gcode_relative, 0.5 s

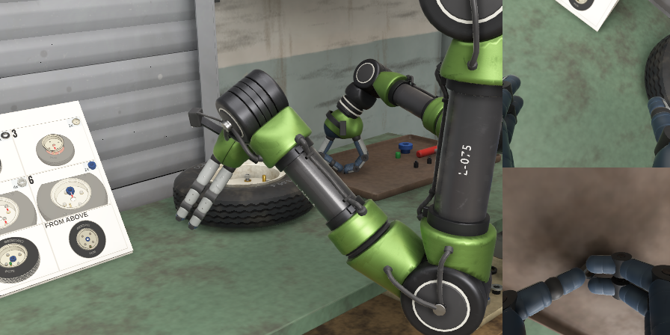R 710 -269 8, 0 1 -100, -77 -63 0, 1, tips 0 -10 129, 12 9 130, -12 8 131. L 499 297 152, 58 10 -81, 43 -88 20, 126, tips 0 75 146, 12 -74 146, -12 -74 146. Base. Camera -339 933 505, 72 -63 -29, -67 -75 -4

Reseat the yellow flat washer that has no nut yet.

T1 G91 G1 X0.3 Y0.5 Z-1.0 A0.0 B0.0 C0.0 S0.3
